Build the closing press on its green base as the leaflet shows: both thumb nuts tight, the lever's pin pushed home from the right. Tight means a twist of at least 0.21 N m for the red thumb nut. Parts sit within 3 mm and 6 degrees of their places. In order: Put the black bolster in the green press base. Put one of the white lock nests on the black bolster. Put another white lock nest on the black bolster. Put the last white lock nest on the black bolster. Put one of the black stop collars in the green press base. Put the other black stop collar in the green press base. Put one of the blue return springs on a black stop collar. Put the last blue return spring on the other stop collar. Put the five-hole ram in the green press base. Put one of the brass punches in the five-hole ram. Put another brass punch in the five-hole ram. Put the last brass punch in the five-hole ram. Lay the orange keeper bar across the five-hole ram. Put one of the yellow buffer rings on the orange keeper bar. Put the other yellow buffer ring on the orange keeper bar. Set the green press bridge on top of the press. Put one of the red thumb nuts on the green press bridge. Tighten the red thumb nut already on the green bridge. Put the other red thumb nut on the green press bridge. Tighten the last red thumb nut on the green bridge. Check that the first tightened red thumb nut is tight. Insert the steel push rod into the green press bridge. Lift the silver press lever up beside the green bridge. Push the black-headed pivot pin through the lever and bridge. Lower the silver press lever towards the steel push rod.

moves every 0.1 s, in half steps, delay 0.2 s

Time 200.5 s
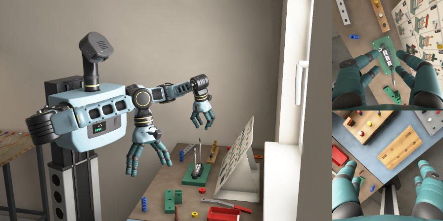C516 R485626530509598485417500444112t519434631i519566631m481566631r481434631e407590523 L542643691511598517585500447031t518524631i519476631m481476631r481524631e497614740

L424586600515388499500
L424594598514392502500e407538521
L429602593513396503500
L432602587511402503500e411554503
L438598580509412504500e419552497
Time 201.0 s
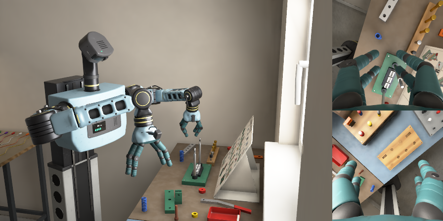C516 R485626530509598486417500444112t519434631i519566631m481566631r481434631e407589523 L528660710495596527598500520031t518524631i519476631m481476631r481524631e479619748

L447584563509428504500e436540495
L458566549506444503500e453528493
L472542533504462503500
hold
hold
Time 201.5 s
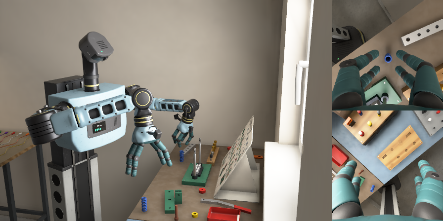C516 R485626530509598485417500444112t519434631i519566631m481566631r481434631e407590523 L517677724477594525574500567031t518524631i519476631m481476631r481524631e463628748

hold
hold
L493514504
L489526506
L489536506
L493538504
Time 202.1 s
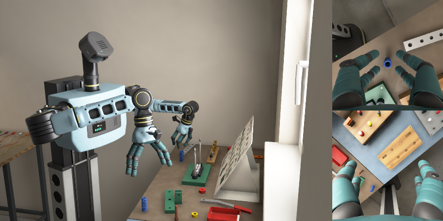C516 R485626530509598485417500444112t519434631i519566631m481566631r481434631e407590523 L515679726475594524570500572031t518524631i519476631m481476631r481524631e461629747

L495534503
L496528502
L498518501
hold
hold
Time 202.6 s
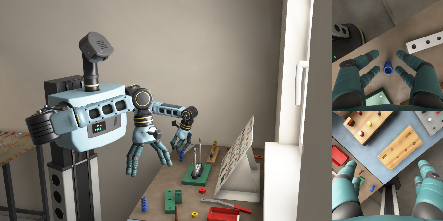C516 R485626530509598485417500444112t519434631i519566631m481566631r481434631e407590523 L514687726475594524570500572031t518524631i519476631m481476631r481524631e459629747

L497500499
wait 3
Lt500494500i500505500m500505500r500494500
hold
Lt500494500i500505500m500505500
Lt500495500i500505500m500505500r500494500
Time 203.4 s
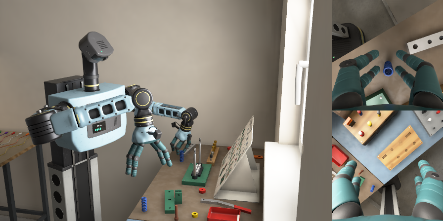C516 R485626530509598485417500444112t519434631i519566631m481566631r481434631e407590523 L514688726476594524570500572030t518523631i519477631m481477631r481524631e459629747

Li500505500m500505500
Lt500496498i500506498m500505498r500494498
L498496501t500493497i500511496m500511496r500488495
L498476501t501500500i500501500m500503500r500497499
L498456501t500502501m500503500r500497500
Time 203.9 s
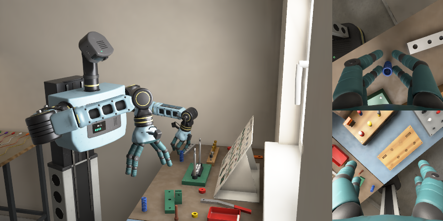C516 R485626530509598485417500444112t519434631i519566631m481566631r481434631e407590523 L514688726476594524570500572012t518514631i519485630m481483631r481517631e459629747

L497444499m500504500
L497446499
L497462499m500505499r500495499
Lm500506499
Lr500494498
